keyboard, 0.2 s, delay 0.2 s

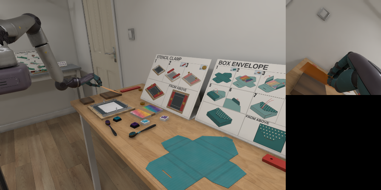R -316 319 1240, 62 67 42, 55 -75 37, 0, tips 15 37 125, 22 49 125, 4 50 126, -13 48 122, -28 49 110. Base. Camera 419, -2 32 95, 100 8 0

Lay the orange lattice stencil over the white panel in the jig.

> d11 r14 s40 i1 l1
